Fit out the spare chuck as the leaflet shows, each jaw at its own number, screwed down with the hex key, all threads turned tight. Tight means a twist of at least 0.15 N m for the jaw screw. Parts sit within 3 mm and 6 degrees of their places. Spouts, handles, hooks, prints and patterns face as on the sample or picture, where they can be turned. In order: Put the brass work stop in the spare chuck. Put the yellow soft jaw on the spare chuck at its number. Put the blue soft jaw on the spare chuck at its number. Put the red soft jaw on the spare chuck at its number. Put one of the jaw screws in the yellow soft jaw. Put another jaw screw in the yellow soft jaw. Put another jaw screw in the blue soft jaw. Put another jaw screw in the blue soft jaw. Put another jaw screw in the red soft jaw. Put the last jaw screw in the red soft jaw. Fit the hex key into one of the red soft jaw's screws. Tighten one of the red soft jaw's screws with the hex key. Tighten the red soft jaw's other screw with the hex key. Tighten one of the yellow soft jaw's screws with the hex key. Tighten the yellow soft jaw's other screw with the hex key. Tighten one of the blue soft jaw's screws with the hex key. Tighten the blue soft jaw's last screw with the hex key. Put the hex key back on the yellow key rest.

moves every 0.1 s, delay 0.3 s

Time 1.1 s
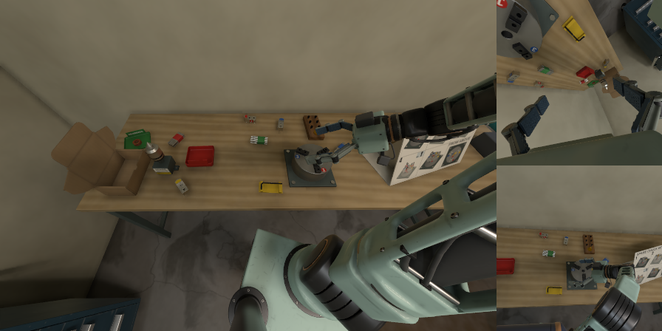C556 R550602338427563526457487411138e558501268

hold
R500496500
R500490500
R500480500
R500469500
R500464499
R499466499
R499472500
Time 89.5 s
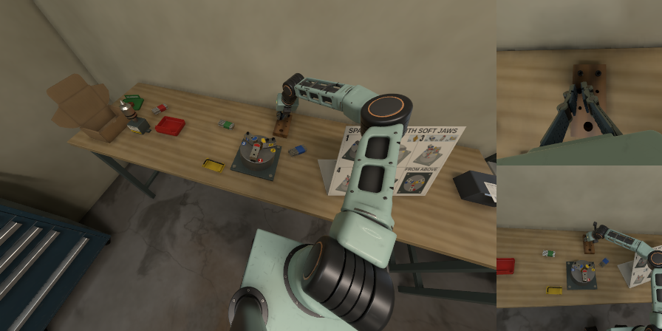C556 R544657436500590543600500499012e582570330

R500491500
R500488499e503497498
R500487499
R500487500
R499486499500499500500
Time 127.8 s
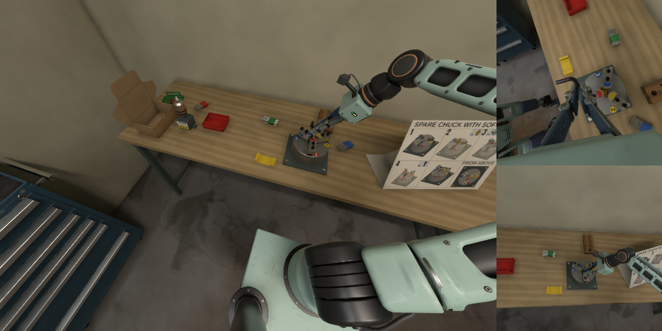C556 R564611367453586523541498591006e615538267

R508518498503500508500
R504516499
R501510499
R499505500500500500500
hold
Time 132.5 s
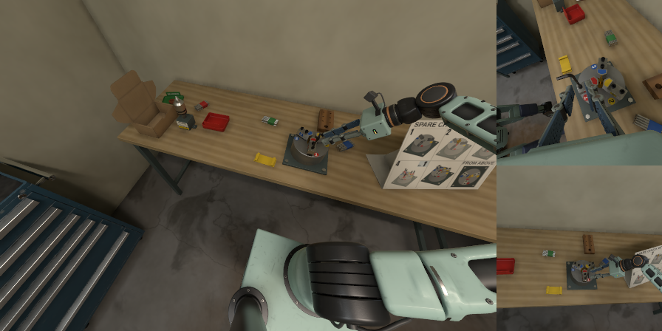C556 R577619363441576527542500591027e625553258

R503496504492500484500
R502496504492500483500
R502495505493500483500
R502495504493500483500
R501496504493500485500
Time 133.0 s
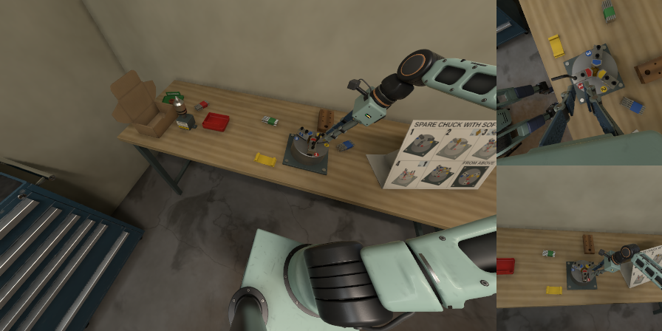C556 R579617365469594513541501591015e613535270

R496497505495500489500
R490498507497500493500
R487499506e492500513
R488500505e497502508
R493500502500500499500e499501504
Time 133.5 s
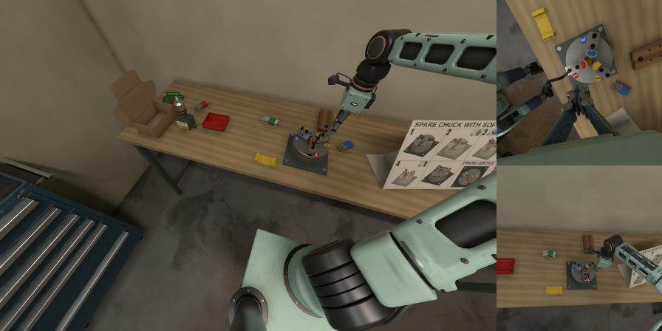C556 R579615368497600501541500591000e599526282

Re499500502
hold
hold
hold
R501500494500501501500
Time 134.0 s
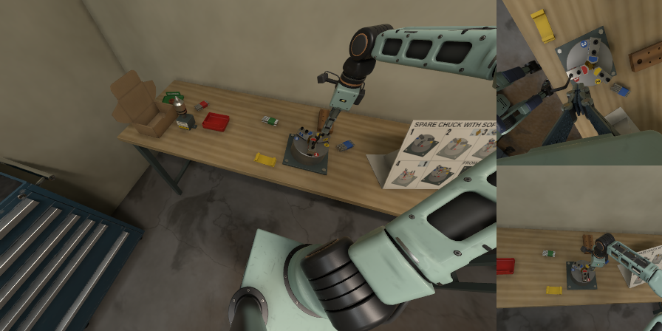C556 R574615370501600500541500591000e597526287

R501500486500502501500
R497500480500503500500
R491500478500503500500
R480500484500503500500
R472500492500503500500
R471500507500503500500
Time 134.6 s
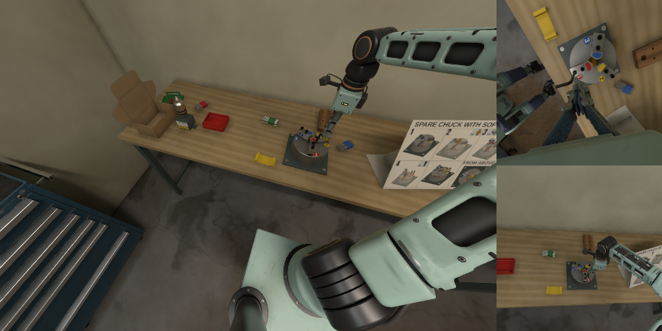C556 R574615365500600500544500590000e596523282

R476500520500503500500
R491501528499503500500
R505501529500503501500e504516525
R519500523500503501500
R528501512500503500500
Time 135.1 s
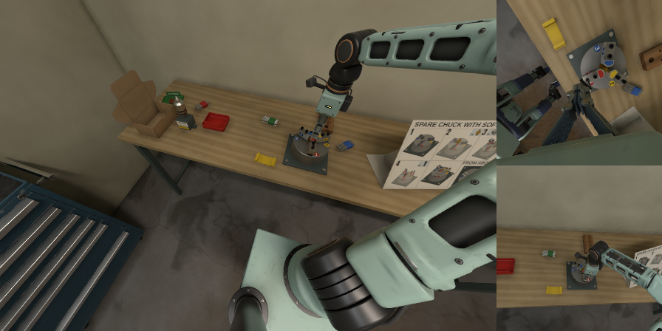C556 R561615364500600500549499587000e591520285

R529500497501503500500
R526500483501503500500
R514499473501503499500
R499500470500503499500e499486474
R484500475499503500500
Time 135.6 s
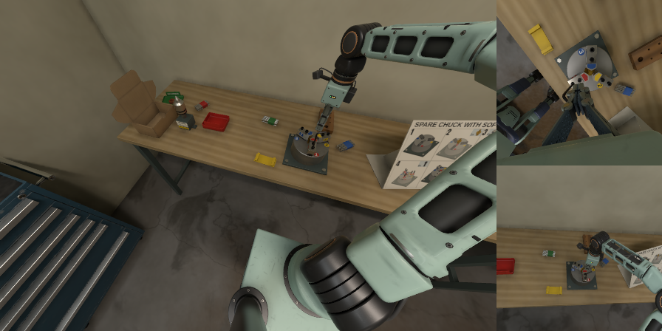C556 R571615372499600499554501584000e594525290

R475500484500503500500
R470500500500503500500
R472500513499503500500
R484501525499503501500
R497501530500503500500
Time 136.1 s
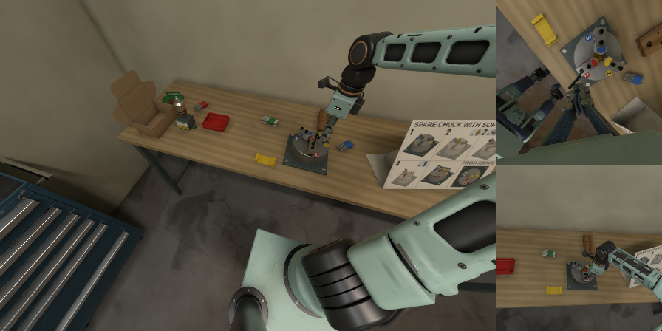C556 R569615360500600501559499581000e592518279

R512500527501503500500
R523500519501503500500
R529500504500503500500e512507497
R529500490500503500500e512501486
R520500478501503500500e506492476
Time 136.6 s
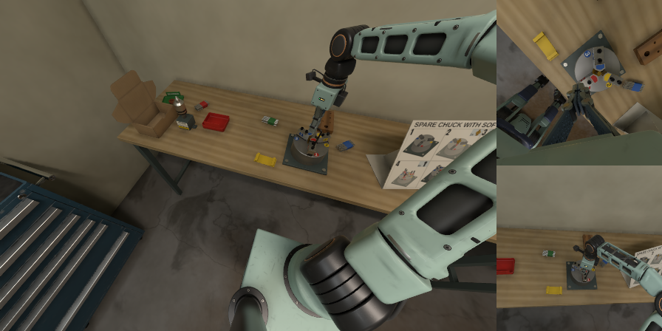C556 R562615370500600500563500578000e589522291

R507500471501503500500e499486472
R492500472500503500500e493485478
R480500478499503500500e489486486
R471500491499503500500e488492500
R470500505500502500500e490498512
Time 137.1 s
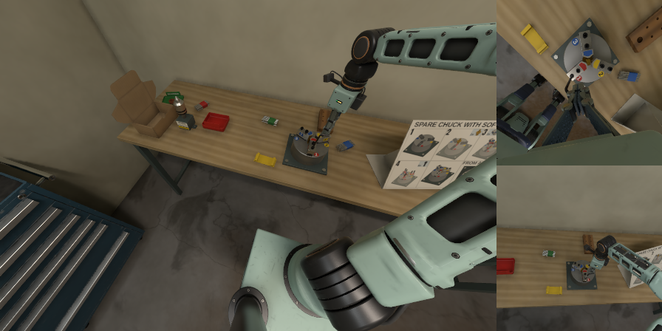C556 R574615366500600501568500574000e593521283

R477501519500502500500e494505523
R489501528500503500500e498512528
R504500530500503500500
R517500524500503500500
R527500512500503500500
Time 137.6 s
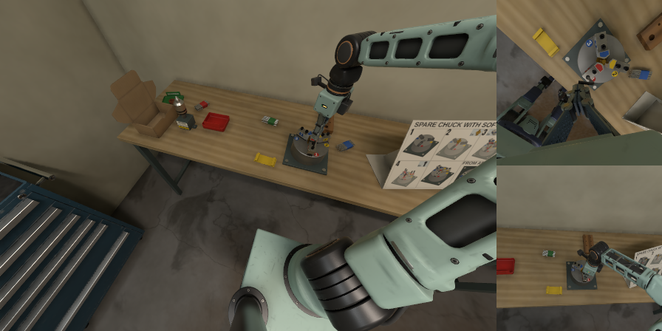C556 R563615362500600500571500571000e588518284

R530501499501503500500
R526500484501503500500
R516500473500503500500
R500500470500503500500e498486474
R486500474500503500500e493486480
